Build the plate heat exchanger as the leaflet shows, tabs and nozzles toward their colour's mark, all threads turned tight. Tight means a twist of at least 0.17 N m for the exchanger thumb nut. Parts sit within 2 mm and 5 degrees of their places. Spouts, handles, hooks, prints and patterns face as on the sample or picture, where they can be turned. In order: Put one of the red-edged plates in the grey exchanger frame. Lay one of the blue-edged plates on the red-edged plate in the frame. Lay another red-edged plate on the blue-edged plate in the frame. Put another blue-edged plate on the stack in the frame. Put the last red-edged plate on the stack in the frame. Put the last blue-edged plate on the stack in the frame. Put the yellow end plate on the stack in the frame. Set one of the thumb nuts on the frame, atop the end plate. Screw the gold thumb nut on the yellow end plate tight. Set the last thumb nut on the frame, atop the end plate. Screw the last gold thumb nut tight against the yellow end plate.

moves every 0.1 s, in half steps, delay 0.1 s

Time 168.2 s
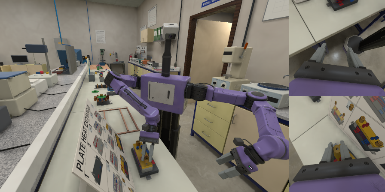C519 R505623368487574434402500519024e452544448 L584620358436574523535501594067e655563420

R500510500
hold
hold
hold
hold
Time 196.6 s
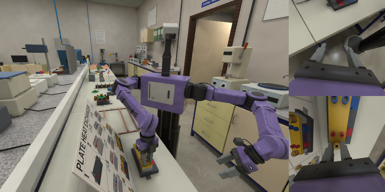C519 R506626371500600500586500551024e464554442 L584620358436574523535501594067e655562419

hold
hold
hold
R498500501500456500510
R498500501500412500500
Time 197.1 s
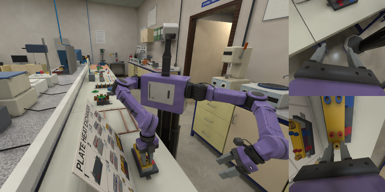C519 R506626371500600500590500544024e464554442 L584620358436574523535501594067e655562419

R498500501500374500500
R500500500500356500500
R500498500500352500500
R500500500501350502500
R500500500500350500500
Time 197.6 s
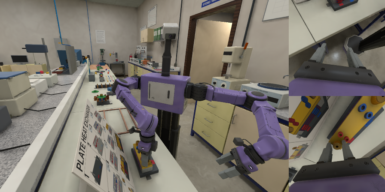C519 R505626371500600500521500598034e464553442 L584620358436574523535501594067e655562419

R500500500500348500500
R500500500500348500500
R500498500500348500500
R500500500500350500500
R500500500500350500500
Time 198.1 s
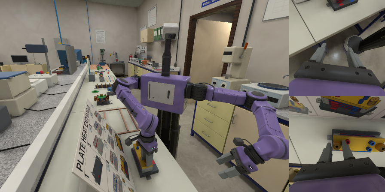C519 R505626371500600500430500571034e465553442 L584620358436574523535501594067e655562419

R500500500500350500500
R500500500500350500500
R501500502500348500500
R501500502500348500500
R501500502500348500500
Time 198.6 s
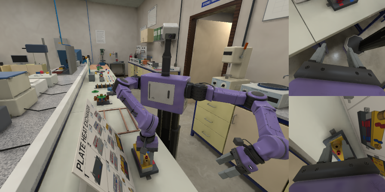C519 R505626371500600500402500481034e465552442 L584620358436574523535501594067e655562419

R498498501500350500500
R498498501500350500500
R500498500500350500500
R500500500500350500500
R500500500500356500500
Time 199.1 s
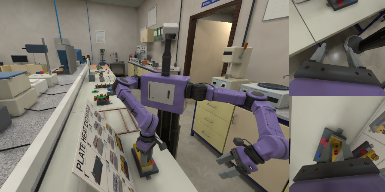C519 R505626371500600500462500408034e465552442 L584620358436574523535501594067e655562419

R500500500500392500500
hold
hold
hold
hold
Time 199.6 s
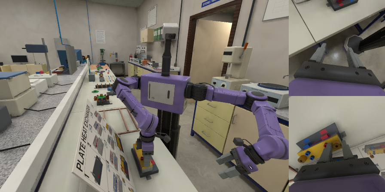C519 R505626371500600500508500400034e465552442 L584620358436574523535501594067e655562419

hold
R500500500500542500482
R500500500500586500500
R500500500500624500500
R500500500500640500500
R500500500500646500500e501496502
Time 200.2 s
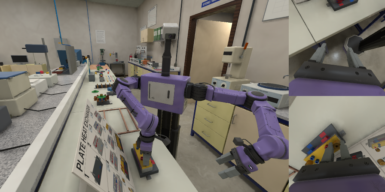C519 R505626371500600500476500403024e465552442 L584620358436574523535501594067e655562419

R500500500500648500500
R499500498500650500500
R499500498500650500500
R497500499500650500500
R497500499500652500500
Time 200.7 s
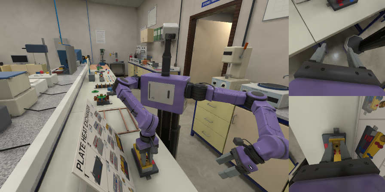C519 R505626371500600500404500472024e465552442 L584620358436574523535501594067e655562419

R497500499500654500500
R498500501500648500500
R498500501500612500500
R499500503500568500500
hold
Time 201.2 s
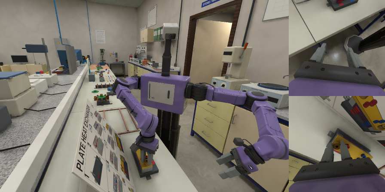C519 R505626371500600500416500554025e465553442 L584620358436574523535501594067e655562420

hold
hold
hold
R497500499500506500510
hold
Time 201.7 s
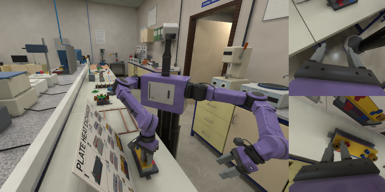C519 R506626371500600500421500561024e464553442 L584620358436574523535501594067e655562420

hold
hold
R503496501
R503480501
R501460502
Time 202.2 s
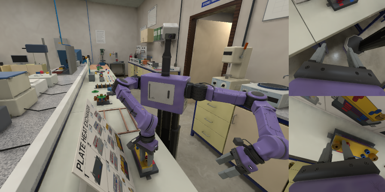C519 R505626371500600500422500563034e465552442 L584620358436574523535501594067e655562419

R498446501
R498444501
R500458500
hold
hold
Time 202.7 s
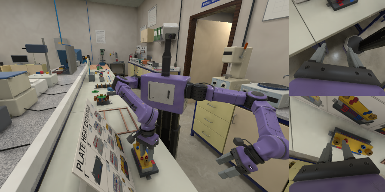C519 R505618371500600500422500563034e464548443 L584620358436574523535501594067e655562419

hold
hold
R498488511500500500540
R494474525500500500540
R491452546500500500540
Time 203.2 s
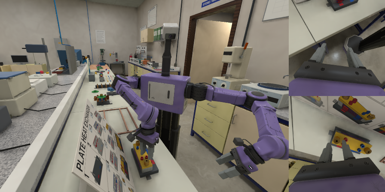C519 R505616372500600500422500563034e463547443 L584620358436574523535501594067e655562419

R489434564500500500540
R489424574500500500540
R488422577500500500530
R490434565
R491448550
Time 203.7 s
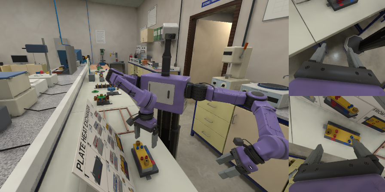C519 R503604383500600499422501563094e454538449 L584620358436574523535501594067e655562419

R495468532
hold
hold
hold
hold
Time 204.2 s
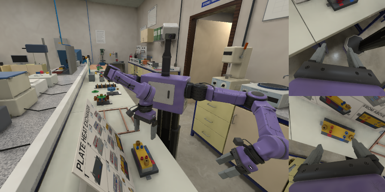C519 R503599388500600500422500563094e450534453 L584620358436574523535501594067e655562419

hold
hold
hold
hold
hold
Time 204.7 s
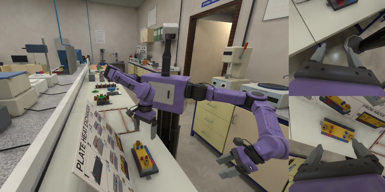C519 R503599388500600500422500563094e450534453 L584620358436574523535501594067e655562419

hold
hold
hold
hold
hold
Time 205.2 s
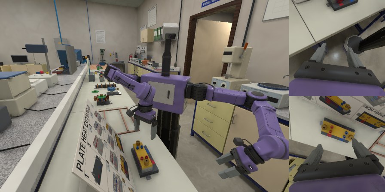C519 R503599388500600500422500563094e450534453 L584620358436574523535501594067e655562419

done
